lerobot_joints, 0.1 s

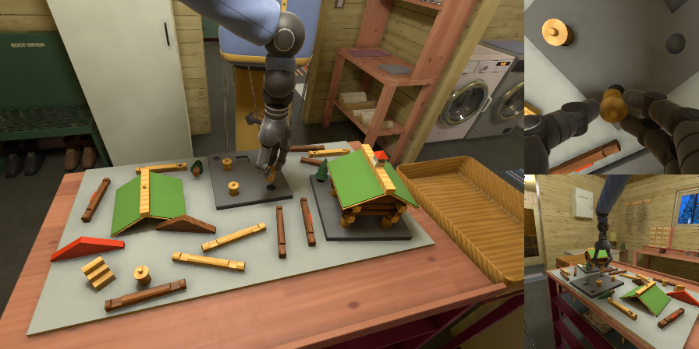R joints 101 16 -116 106 -66 4 28, 680 28 115, 0 -1 -100, -88 48 0, 22, tips 0 -24 176, 15 21 178, -15 20 178. Torso joints 818. Base. Camera 1296 -6 617, -76 1 -65, -3 100 5
{"j1.pos": 100.7, "j2.pos": 15.7, "j3.pos": -115.6, "j4.pos": 106.3, "j5.pos": -66.0, "j6.pos": 3.6, "j7.pos": 27.6, "grip.pos": 14, "thumb_x.pos": 0.0, "thumb_y.pos": -23.5, "thumb_z.pos": 176.2, "index_x.pos": 15.2, "index_y.pos": 21.2, "index_z.pos": 178.2, "middle_x.pos": -15.2, "middle_y.pos": 20.3, "middle_z.pos": 177.9, "t1.pos": 817.7, "forward.pos": 0.0, "left.pos": 0.0, "turn_left.pos": 0.0}

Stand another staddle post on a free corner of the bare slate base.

{"j1.pos": 99.5, "j2.pos": 15.1, "j3.pos": -115.8, "j4.pos": 105.9, "j5.pos": -65.4, "j6.pos": 2.5, "j7.pos": 27.8, "grip.pos": 5, "thumb_x.pos": 0.0, "thumb_y.pos": -15.9, "thumb_z.pos": 173.5, "index_x.pos": 15.2, "index_y.pos": 14.7, "index_z.pos": 176.2, "middle_x.pos": -15.2, "middle_y.pos": 15.0, "middle_z.pos": 176.1, "t1.pos": 817.7, "forward.pos": 0.0, "left.pos": 0.1, "turn_left.pos": 0.0}
